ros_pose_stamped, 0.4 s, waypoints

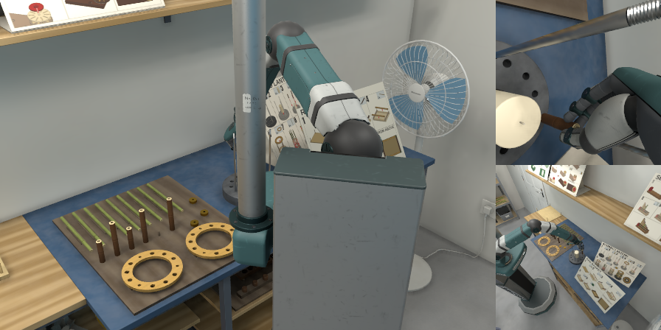R 632 357 981, 38 -34 -86, 21 94 -28, 9, tips 16 34 125, 24 56 126, 6 59 126. Base. Camera -846 -12 1764, 85 21 -48, 23 -97 -2
pose: {position: {x: 0.6321, y: 0.3567, z: 0.9810}, orientation: {x: 0.074, y: 0.961, z: -0.163, w: 0.213}}
gripper: {position: 0.0088}
thumb: {thumb_x: 0.0163, thumb_y: 0.0340, thumb_z: 0.1249}
index: {index_x: 0.0238, index_y: 0.0565, index_z: 0.1257}
middle: {middle_x: 0.0065, middle_y: 0.0591, middle_z: 0.1258}
base: {forward: 0.0000, left: 0.0000, turn_left: 0.000}

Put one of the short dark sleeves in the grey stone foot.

pose: {position: {x: 0.6324, y: 0.3561, z: 0.9513}, orientation: {x: 0.076, y: 0.960, z: -0.162, w: 0.214}}
gripper: {position: 0.0000}
thumb: {thumb_x: 0.0166, thumb_y: 0.0398, thumb_z: 0.1235}
index: {index_x: 0.0230, index_y: 0.0535, index_z: 0.1248}
middle: {middle_x: 0.0064, middle_y: 0.0565, middle_z: 0.1244}
